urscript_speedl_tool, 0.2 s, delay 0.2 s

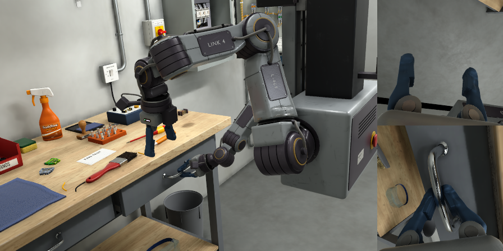R -83 616 1247, -88 38 27, -32 -91 25, 4. L -96 315 797, -3 99 13, 54 -9 84, 72. Base. Camera 666, -3 33 94, 100 9 0

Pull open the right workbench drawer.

speedl(in_tool([0.055, -0.102, -0.158, 0.63, -0.16, 0.15]), a=5) # right
rq_move(255) # right
speedl(in_tool([0.000, 0.000, 0.000, 0.00, 0.00, 0.00]), a=5) # left
rq_move(0) # left
set_base([0.000, 0.000, 0.00])
